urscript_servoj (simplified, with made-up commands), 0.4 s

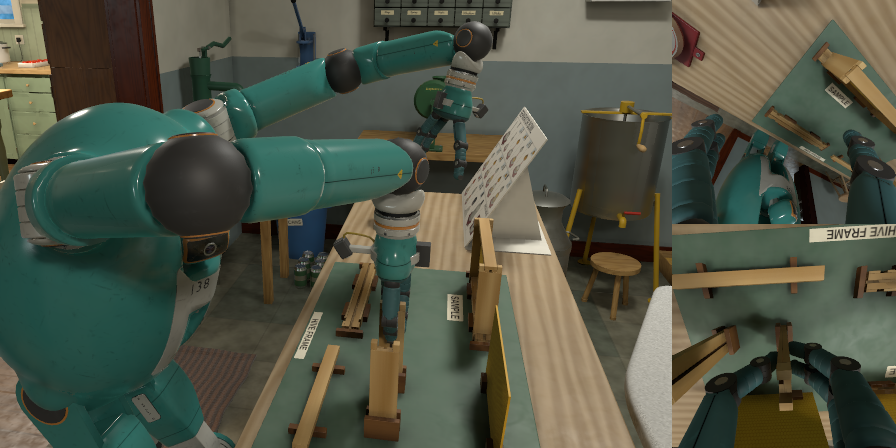R joints 116 63 -89 104 105 -80 -26, 480 -149 107, 0 1 -100, 0 100 1, 4, tips 0 -11 145, 12 11 146, -12 11 146. L joints 117 68 -78 69 -62 109 -22, 521 276 240, -22 -14 -96, 58 -81 -1, 126, tips 0 75 145, 12 -74 147, -12 -74 147. Torso joints 440. Base. Camera 537 -867 534, -17 92 -35, 98 19 0
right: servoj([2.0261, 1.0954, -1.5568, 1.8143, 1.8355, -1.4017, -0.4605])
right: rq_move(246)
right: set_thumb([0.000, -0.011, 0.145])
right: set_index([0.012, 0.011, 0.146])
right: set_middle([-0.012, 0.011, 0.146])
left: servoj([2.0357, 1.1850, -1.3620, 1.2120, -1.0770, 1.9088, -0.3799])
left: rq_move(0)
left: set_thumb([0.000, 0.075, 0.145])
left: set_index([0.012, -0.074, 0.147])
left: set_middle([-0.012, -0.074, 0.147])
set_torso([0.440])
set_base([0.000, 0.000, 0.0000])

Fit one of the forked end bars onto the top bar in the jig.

right: servoj([2.1244, 1.0886, -1.5160, 1.7639, 1.9308, -1.5049, -0.4714])
right: rq_move(255)
right: set_thumb([0.000, 0.005, 0.137])
right: set_index([0.012, -0.002, 0.141])
right: set_middle([-0.012, -0.002, 0.141])
left: servoj([2.0287, 1.1823, -1.3642, 1.2095, -1.0776, 1.9052, -0.3833])
set_torso([0.442])
